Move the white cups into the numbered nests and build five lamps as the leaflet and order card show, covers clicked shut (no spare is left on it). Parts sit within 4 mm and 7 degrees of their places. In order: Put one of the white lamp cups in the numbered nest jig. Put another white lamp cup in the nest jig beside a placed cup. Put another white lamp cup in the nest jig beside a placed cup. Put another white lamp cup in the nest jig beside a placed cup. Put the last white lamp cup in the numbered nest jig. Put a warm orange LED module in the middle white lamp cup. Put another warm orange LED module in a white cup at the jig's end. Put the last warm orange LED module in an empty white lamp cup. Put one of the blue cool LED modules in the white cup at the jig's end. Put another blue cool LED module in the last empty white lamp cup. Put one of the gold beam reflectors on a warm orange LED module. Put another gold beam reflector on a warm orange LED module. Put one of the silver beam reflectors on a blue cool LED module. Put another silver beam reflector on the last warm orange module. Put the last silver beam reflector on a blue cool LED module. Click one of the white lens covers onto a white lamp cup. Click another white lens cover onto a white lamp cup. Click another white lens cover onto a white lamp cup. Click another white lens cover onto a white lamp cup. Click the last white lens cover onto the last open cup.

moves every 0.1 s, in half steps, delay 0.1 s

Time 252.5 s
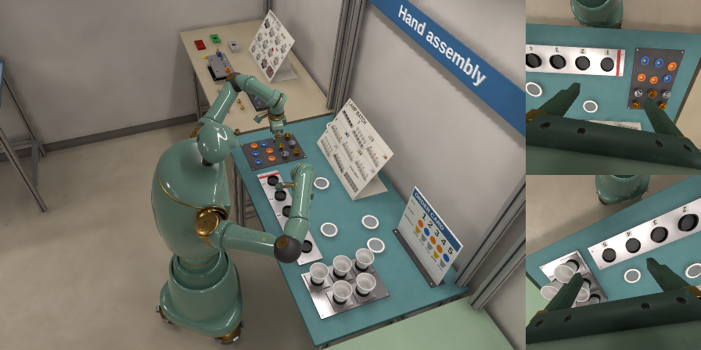C548 R538829503501600499484501599110e522788434 L517822599499600500485500599110e472783654

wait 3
Re500496500 Le500496500
Re497492499 Le498494501
R497502499e497490499 Le498492501
R497502499e497492499 L497502499e499492503
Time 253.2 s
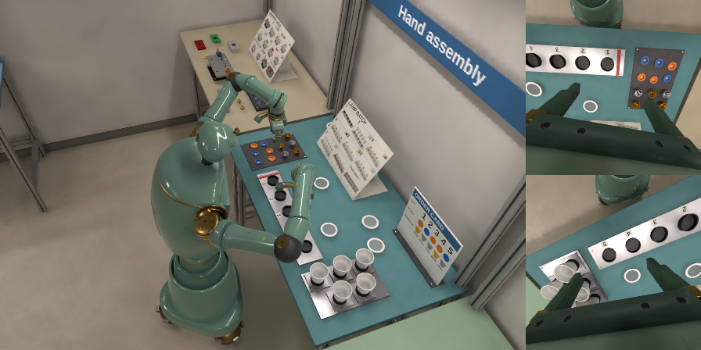C548 R538829503501600499484501599110e521786434 L517822599499600500484500599110e472782654

Re497488499 Le498490504
Re496486498 Le498488501
Re495484498 Le497486502
Re495482498 Le497484502
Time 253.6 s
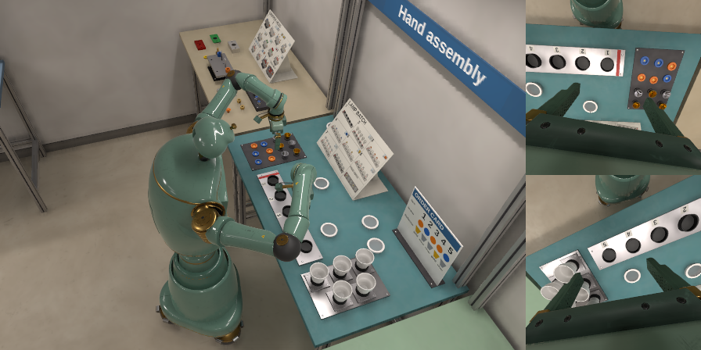C548 R538829503500600499484501599110e521783434 L517822599499600500485500599110e472779654

Re495482498 L500500500e497482502
R497502499e495482498 Le497482502
Re495480498 Le497480499
Re496480500 Le496480500
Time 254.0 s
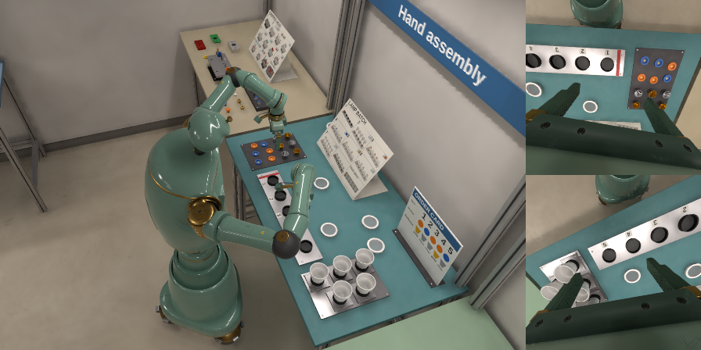C548 R538829503500600499484501599110e519779433 L517823599499600500485500599110e471775654

Re496480500 Le498482501
Re496478500 L500498500e497482502
Re494478501 Le497480499
Re494478501 Le497478499
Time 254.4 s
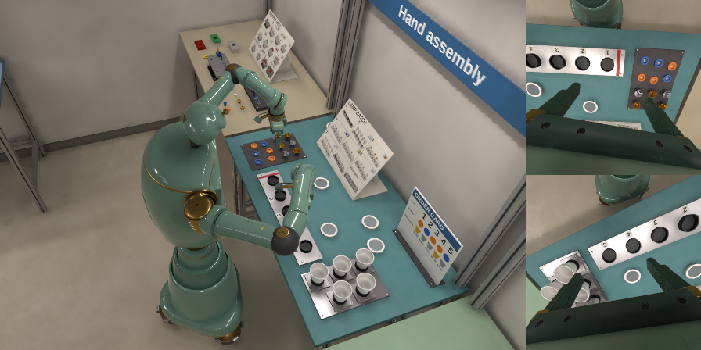C548 R539829503500600499484501599110e518774434 L517823599499600500485500599110e471771654

R497500499e494478501 Le497478499
Re494478501 L500498500e497480499
R498498501e495478503 Le497480499
Re496478505 Le496480498
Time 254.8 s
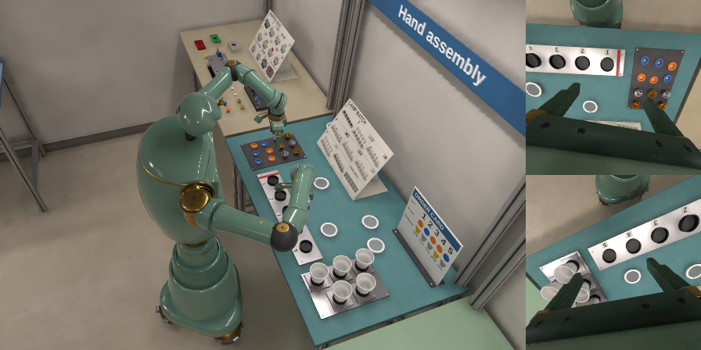C548 R538829503500600499484501599110e517769434 L517823599499600500485500599110e470766654

Re497482502 Le497482499
Re496484500 Le497484499
R497498499e496486500 Le500488500
Re497486502 L500496500e499484498
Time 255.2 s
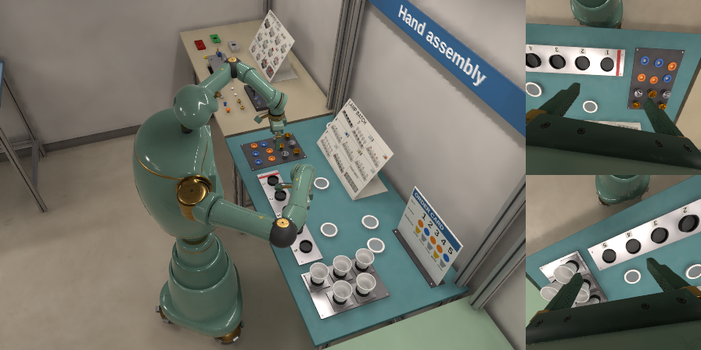C548 R539829503500600499484501599110e517766435 L517822599499600500485500599110e470763654

Le499486498
L500496500
Re498492501 Le500496500
R500496500
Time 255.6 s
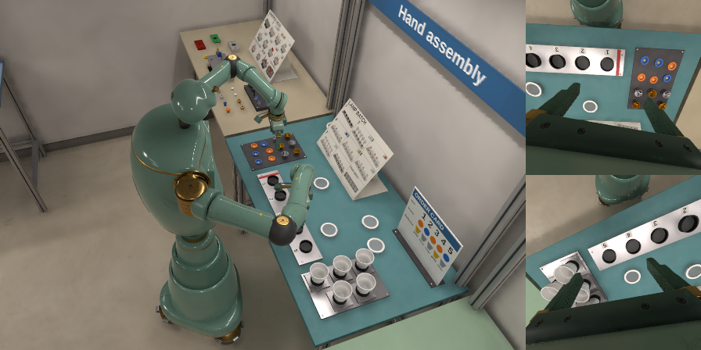C548 R538829503500600499484501599110e516764435 L517823599499600500485500599110e470761653

hold
hold
hold
hold
hold
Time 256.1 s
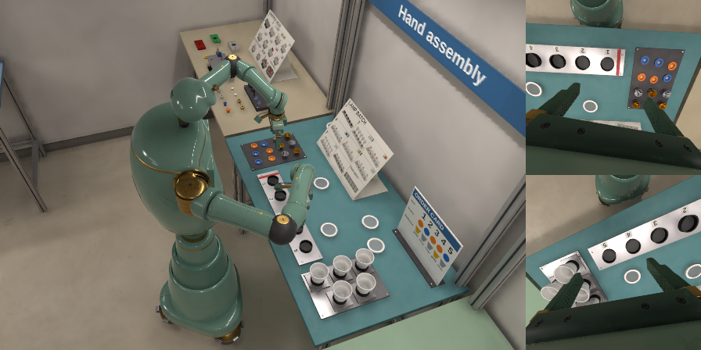C548 R538829503501600499484501599110e516764435 L517822599499600500485500599110e469761653

R509500483500508500500 L497482506500498500500
R520502466500516500480 L496464514
R531508446502524499500 L495444524500496500500
R539514432502530499500 L494428533502496499500
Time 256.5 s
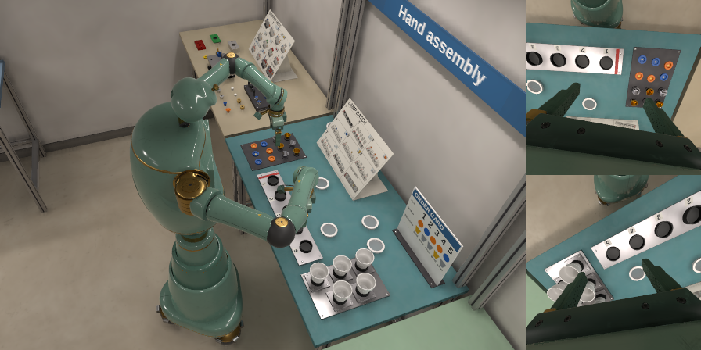C548 R543830496501600500495500600090e514764431 L517815602499600500483500599110e467757655

R543518422500534500500 L492422539502496499500
R545518422500534500500 L491428542500494500500
R547520421500536500500 L493444536
R545522422498536501500 L496462525500498500500
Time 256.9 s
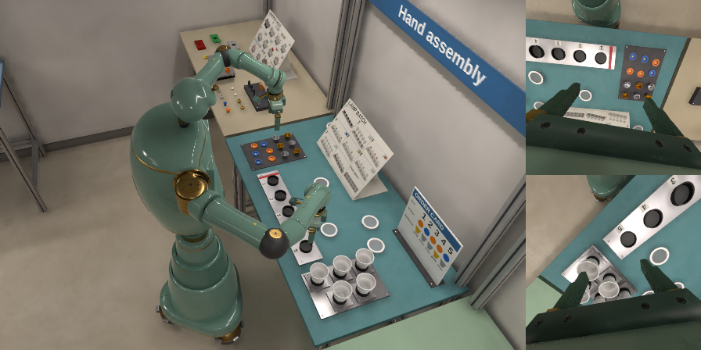C548 R553834479500600501521499598090e509767423 L515800610500600500480500598110e460751658

R546524423497534499500 L498482513
R546524423499534498500
R544524424499534498500
R546522423499534498500
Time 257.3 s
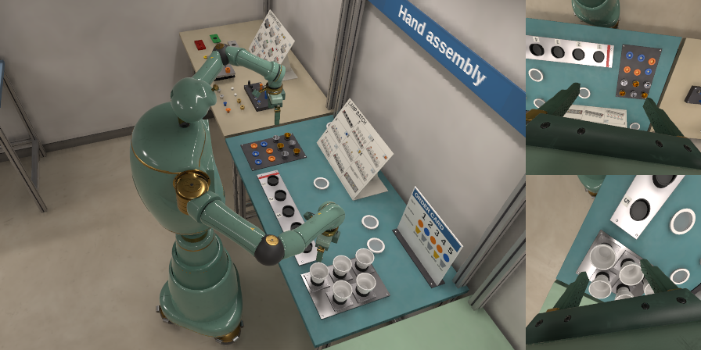C548 R563840463500600500546500589090e506769420 L515798612500600500479500598110e459750658

R545524422500536500500
R544526424500536500500
R543528425497534499500
R539528432497532499500
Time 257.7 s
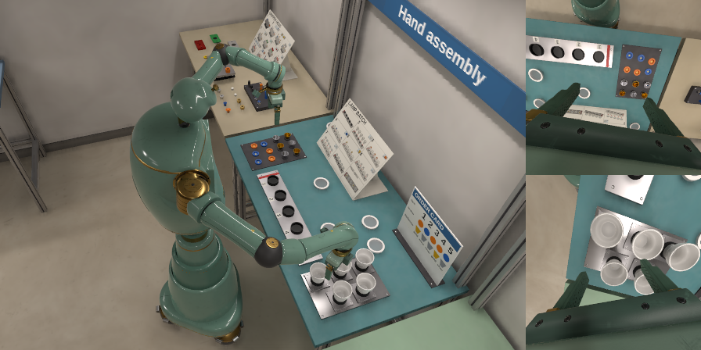C548 R573845446499600500568500574090e507773421 L515798612500600500479500598110e459750658

R532524447499526498500 L498498501
R521518465499518498500
R509510483
hold
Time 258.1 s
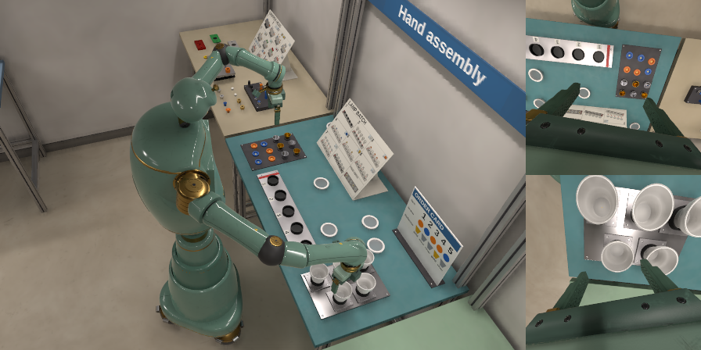C548 R578850437499600500578500563090e509776425 L515798612500600500479500598110e459750658

R500498500499500498500
R500498500
hold
B503502505
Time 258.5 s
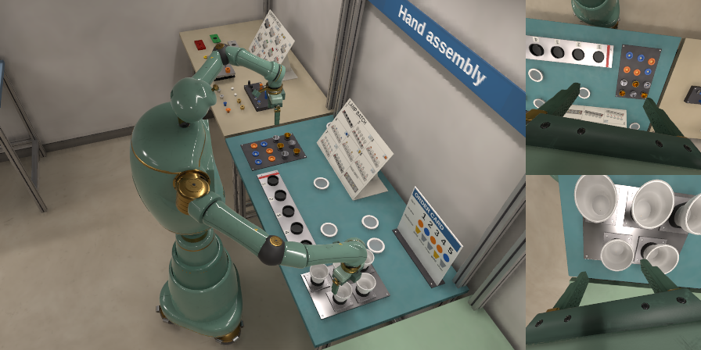C548 R578849437500600500578500563090e509776425 L515798612500600500479500598110e459750658

B509504514
B514507522
B518509529
B521511534
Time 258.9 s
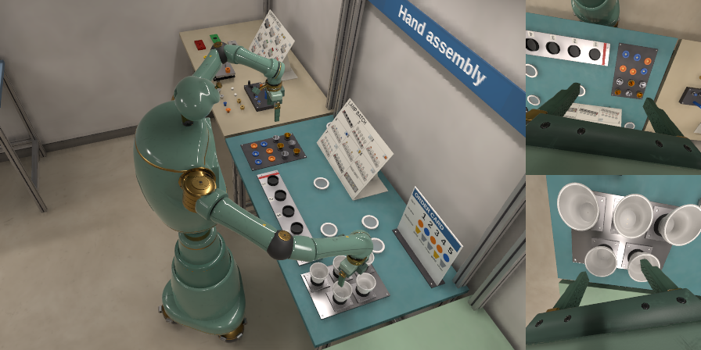C548 R588850450500600500574500568090e520776434 L515798621500600500473500596110e456750663

B522511534
B521511532
B517509527
B513506520
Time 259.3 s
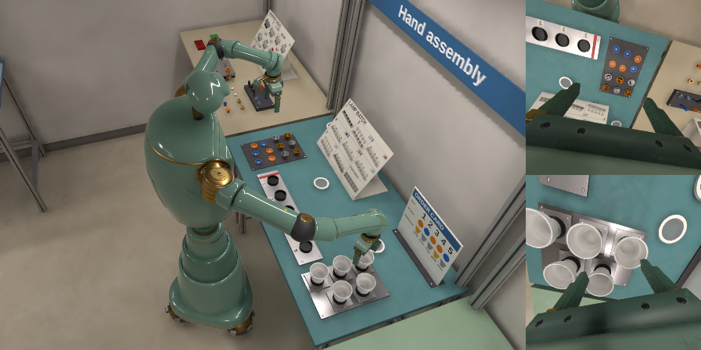C548 R603850473500600500567500574090e537776449 L513798635500600500464500593110e450750672

B507503511
hold
hold
hold
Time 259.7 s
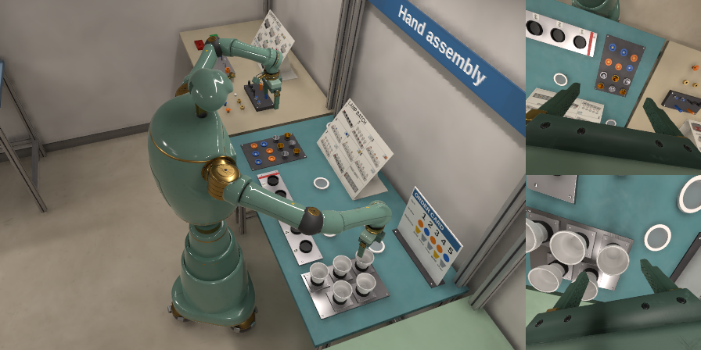C548 R605849477500600500565500576090e540776452 L512798638500600500462500593110e449750673

hold
R500502500
R501514497
R502528496
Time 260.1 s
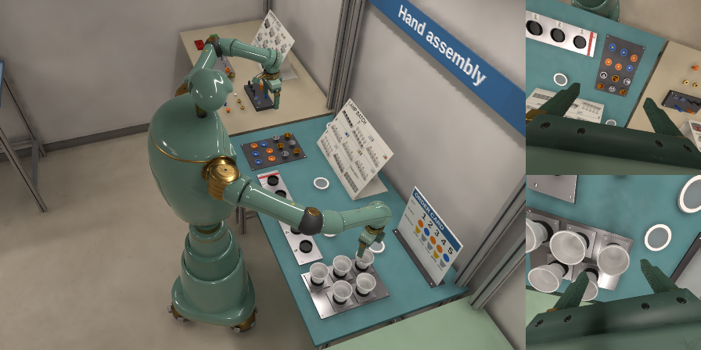C548 R605851477500600500565500576090e540777453 L513798638500600500462500593110e449750673

R502542495
R503550494
R502546496
R501536497
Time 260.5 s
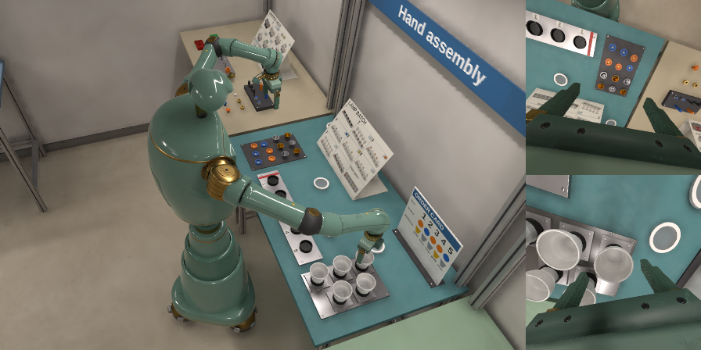C548 R606861476500600500565500576090e540782457 L513798638500600500462500593110e449750673

R498530501
R497524499
R500514500
hold
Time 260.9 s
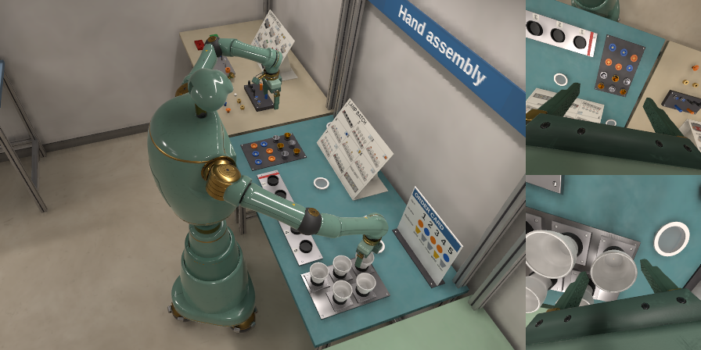C548 R606866476500600500565500576090e540785460 L513798638500600500462500593110e449750673

hold
R499498498
R499498498500500500477
hold
hold
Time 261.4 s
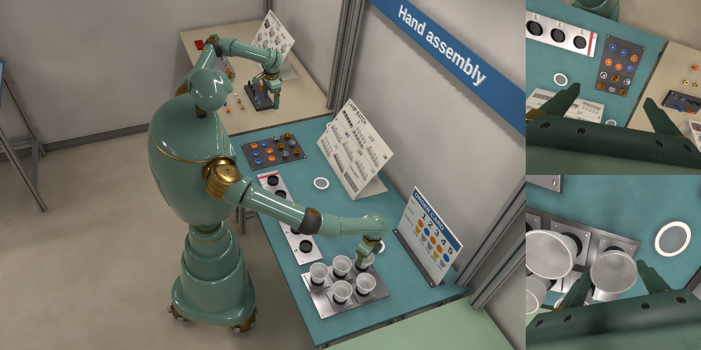C548 R606866475500600500565500576072e540785460 L513798638500600500462500593110e449750673

hold
R498496501
R498478501500500500494
R496460505
R475462533500502500500
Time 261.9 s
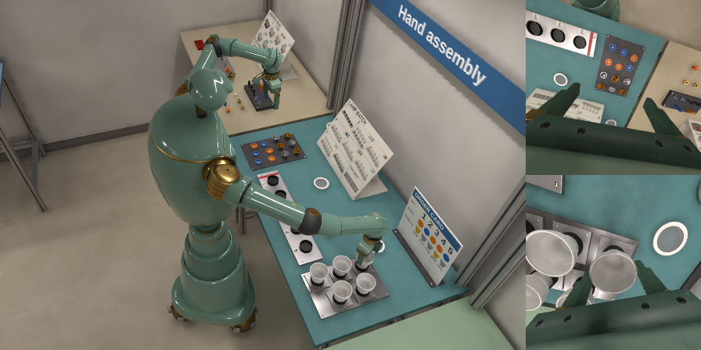C548 R606862476500600500565500576071e540783457 L513798638500600500462500593110e449750673

R453472563
R440482580501504502500
R435490588
R433494589501504502500
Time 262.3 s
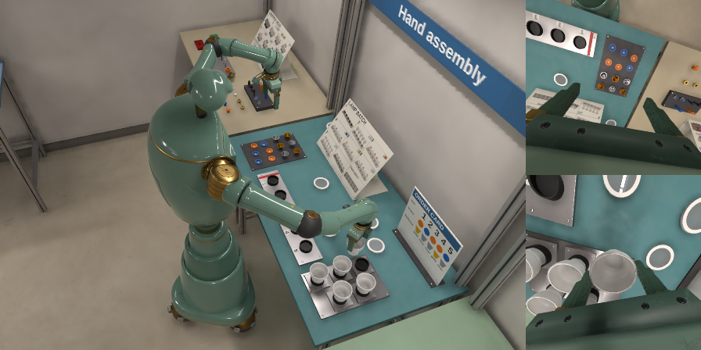C548 R594858492500600500567500574071e539779452 L512798638500600500462500593110e449750673

R431494590501504502500
R432496591501504502500
R431496590501504502500
R431496590501504502500
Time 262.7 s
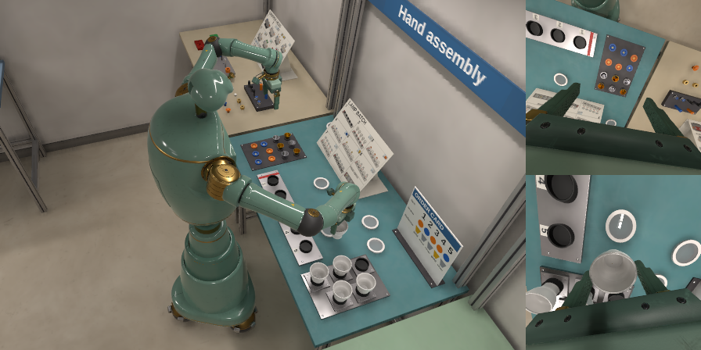C548 R579857511500600499570500572071e540779455 L513798638500600500462500593110e449750673

R433498589500504500500
R431498590500504500500
R433498589503504501500
R431498590503504501500
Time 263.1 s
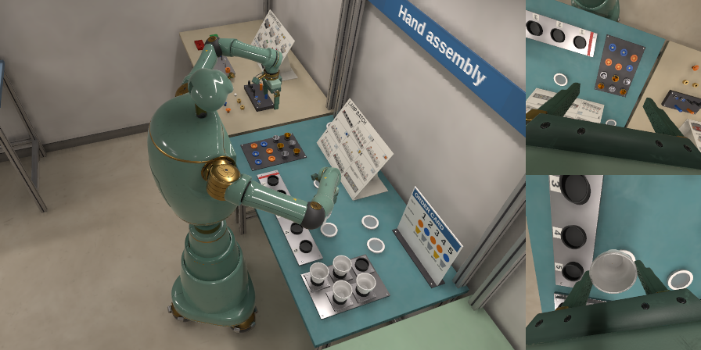C548 R565857531500600500572500569071e543782465 L513798638500600500462500593110e449750673

R433498589501504502500
R433498589500504500500
R432498587500504500500
R432498587e497522575
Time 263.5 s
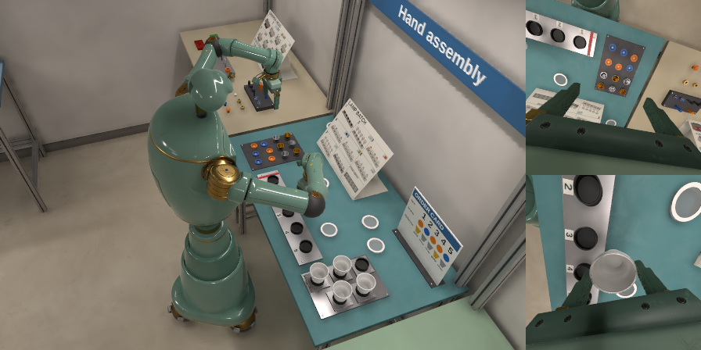C548 R550857550500600499574500567071e545784480 L513798638500600500462500593110e449750673

R432500587501504502500
R431500590
R433500589502504499500
R432502587502504499500
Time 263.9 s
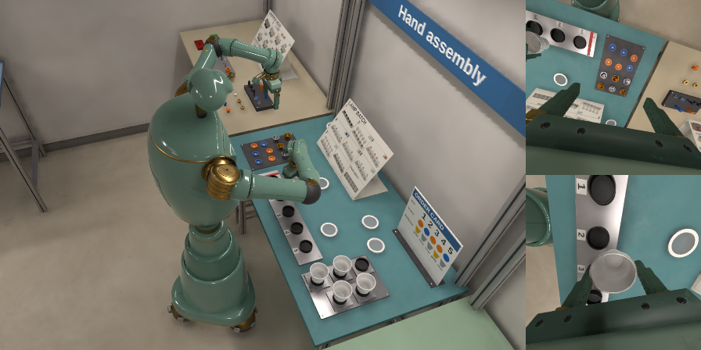C548 R535857569500600499576501565071e542788499 L513798638500600500462500593110e449750673

R434504583500504500500
R450504565
R465504543502502499500
R481502520
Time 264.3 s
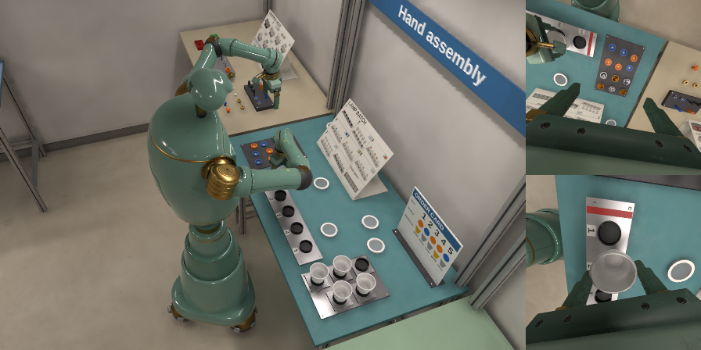C548 R524858584500600499578500563071e537790514 L512798638500600500462500593110e449750673

R494500506
hold
hold
R488500516
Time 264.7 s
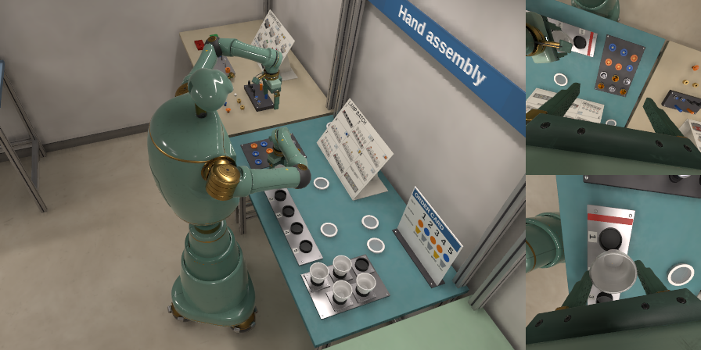C548 R524858585500600500578500563071e536790515 L513798638500600500462500593110e449750673

R476504530
R473514534
R477524529
R487530517
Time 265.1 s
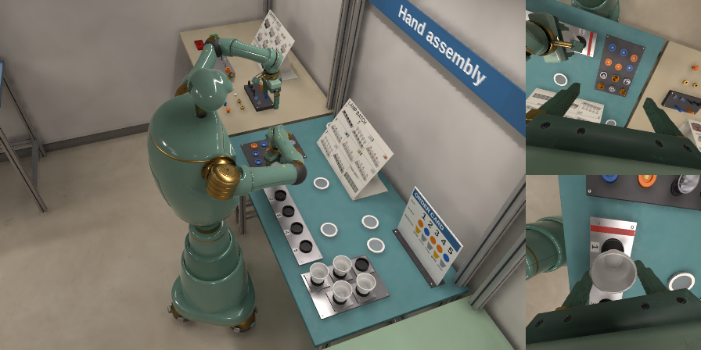C548 R519861591500600499578500563071e532792522 L512798638500600500462500593110e449750673

R496532505e486526503
R499528498
R499526498
R500514500
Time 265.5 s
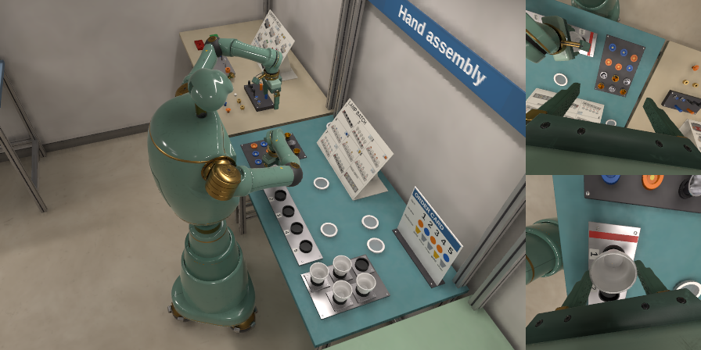C548 R518868592500600500578500563071e529797523 L513798638500600500462500593110e449750673

R499504498
hold
hold
R500498500500500500514
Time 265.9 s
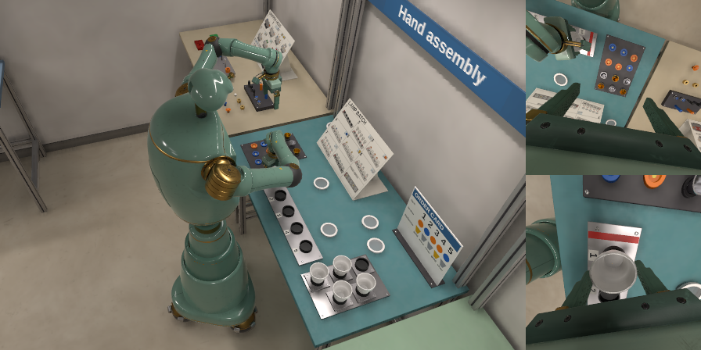C548 R518869592500600500578500563071e529797523 L513798638500600500462500593110e449750673

R500498500500500500513
hold
hold
R500496500
R500480500
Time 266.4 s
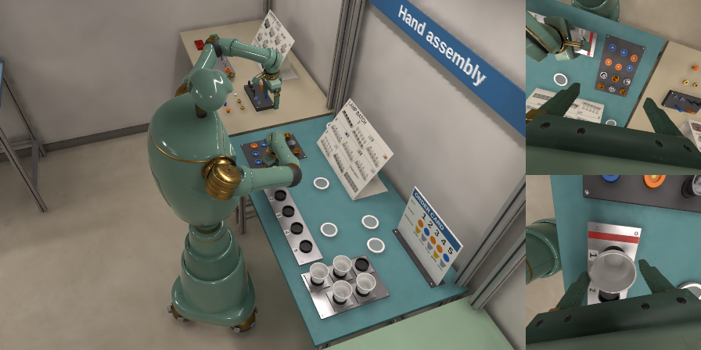C548 R518869592500600500578500563084e529797523 L513798638500600500462500593110e449750673

R502462495
R518458467500498500500
R534466435500498500505
R544480415499498503500
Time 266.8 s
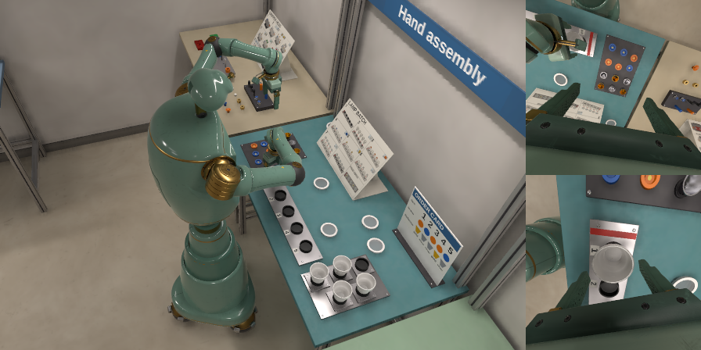C548 R521861587501600500577499564084e536792515 L512798638500600500462500593110e449750673

R548490406499496503500e537492408
R550494405500496500500
R548494406499496498500
R548496406498496501500
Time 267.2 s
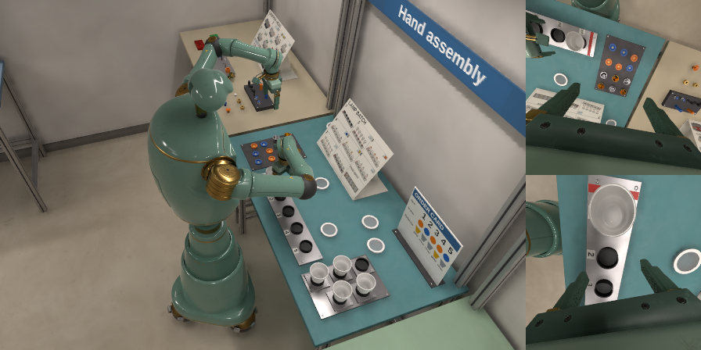C548 R531859568500600501575499566089e543789495 L513798638500600500462500593110e449750673

R549498403498496501500
R549496403498496501500
R549496403
R549498403500496500500
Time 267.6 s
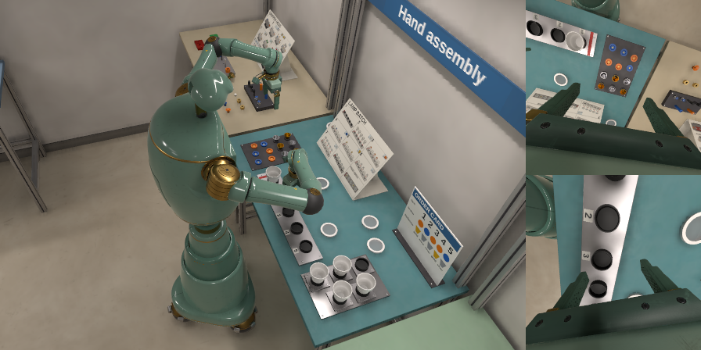C548 R542858547500600501573500568089e544785474 L513798638500600500462500593110e449750673

R549498403499496498500
R547496409497496499500
R548496406498496501500e477486423
R550498405
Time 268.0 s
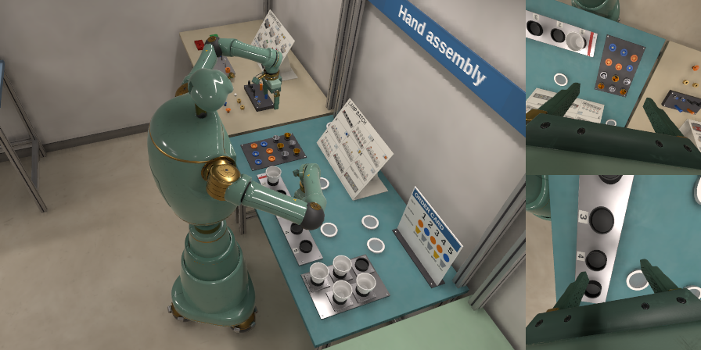C548 R552857527500600500571500570089e540781456 L513798638500600500462500593110e449750673

R548498406500496500500
R548498406499496498500
R546498407497496499500
R548498406
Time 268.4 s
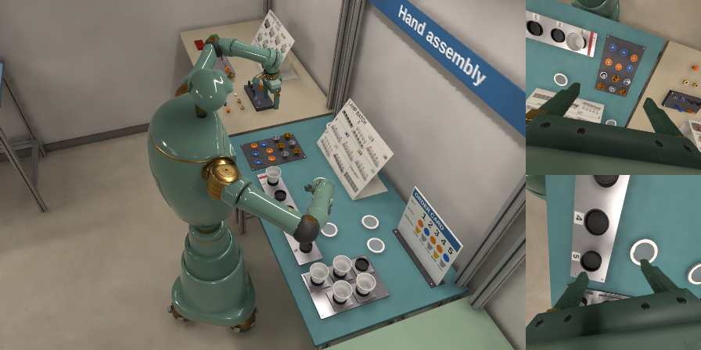C548 R563857506500600500569500572089e534778443 L513798638500600500462500593110e449750673

R548498406500498500500
R550500405500496500500
R548500406499496498500
R547502409499496498500
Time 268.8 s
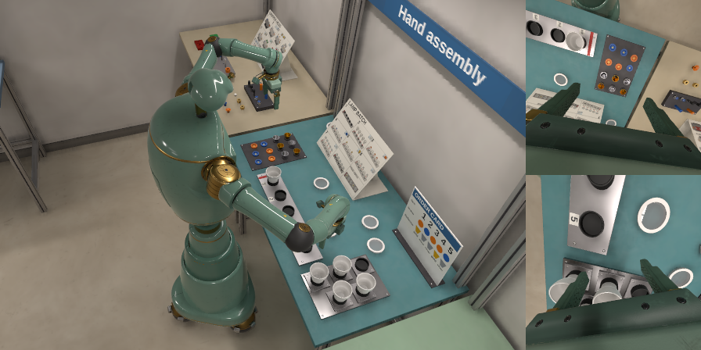C548 R574857486499600500567500574089e529775434 L512798638500600500462500593110e449750673

R544502415
R534504430499498498500
R523504452
R510502476
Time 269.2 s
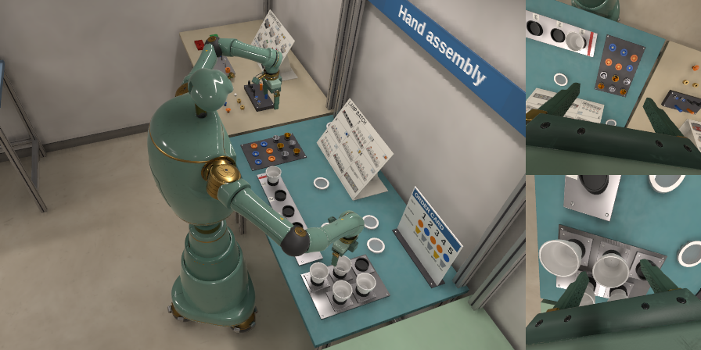C548 R582858469500600501566500576089e526775432 L513798638500600500462500593110e449750673

R503500494498500501500
hold
hold
R496510500
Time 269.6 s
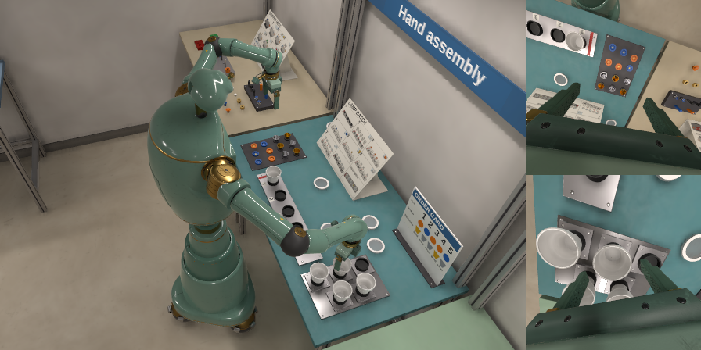C548 R583858467499600500566500575089e527775432 L513798638500600500462500593110e449750673

R495520498
R496526500
R498528501
R498526501
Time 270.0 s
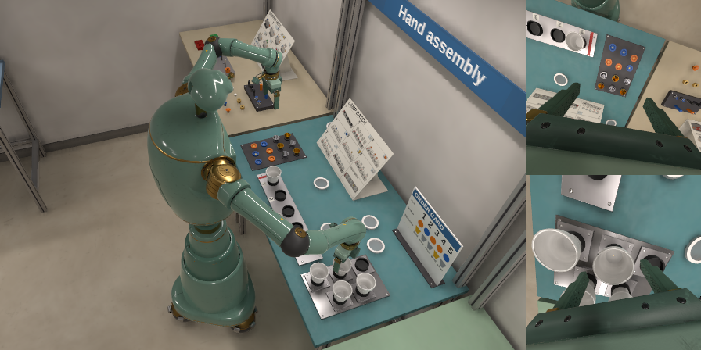C548 R583862467499600500566501575089e527777433 L513798638500600500462500593110e449750673

R500522500
R499512498
hold
hold
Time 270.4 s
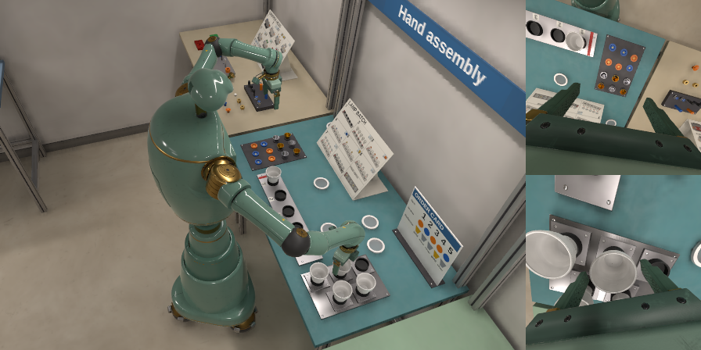C548 R583866467499600500566501575089e528779434 L513798638500600500462500593110e449750673

hold
hold
R500500500500500500477
hold
hold
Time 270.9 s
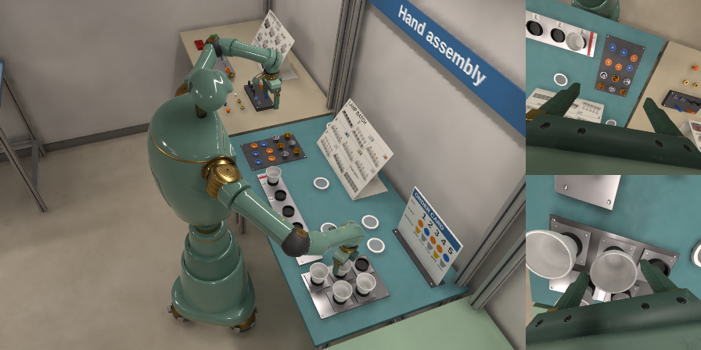C548 R583866467500600500566500575072e528779434 L513798638500600500462500593110e449750673

hold
R498496501
R498478501500500500494
R497462506
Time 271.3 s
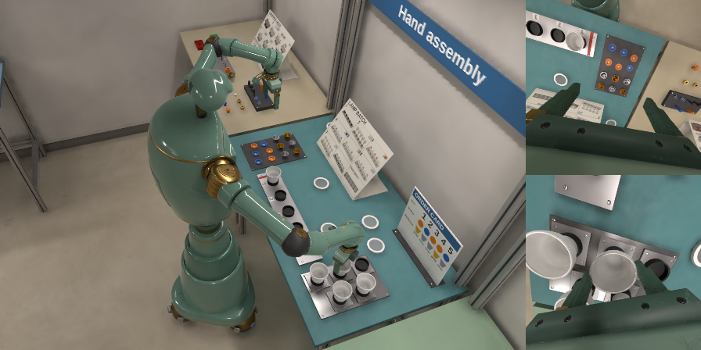C548 R583865467500600500566500575071e527778434 L513798638500600500462500593110e449750673

R483462530
R467472560
R456482580502500499500
R450490590
